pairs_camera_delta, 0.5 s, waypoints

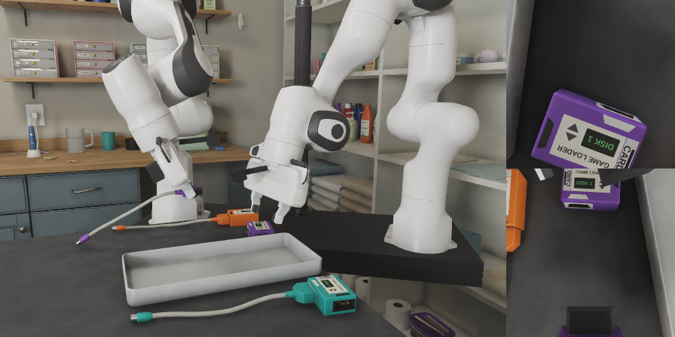R -133 42 851, 44 86 26, 21 18 -96, 35. L 29 95 903, -25 97 3, -50 -16 85, 76. Camera 322, 0 -98 -19

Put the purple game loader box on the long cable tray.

R: position x=+27 y=-6 z=-58 rotation rx=+0.2 ry=-3.5 rz=-0.6 grip=-10 | L: position x=-9 y=-5 z=+11 rotation rx=+1.3 ry=-29.6 rz=-6.6 grip=-3
